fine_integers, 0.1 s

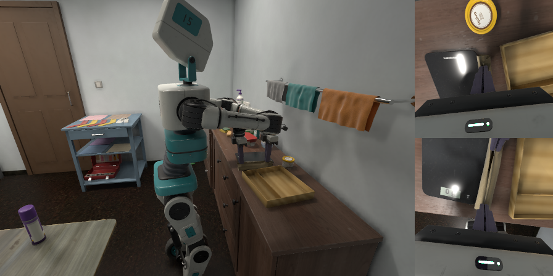R 372 31 50, 10 -2 -99, -14 -99 1, 2. L 529 3 54, 0 1 -100, -13 -99 -1, 2. Base. Camera -86 -929 588, 24 91 -35, 97 -26 -2
37223,3064,5013,31124,-2132,1626,170,52877,340,5361,-31295,2058,37,197,0,0,0

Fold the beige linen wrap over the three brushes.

37390,4150,4613,31144,-2119,1625,139,52998,1130,5061,-31289,2046,27,440,-1,-6,-3
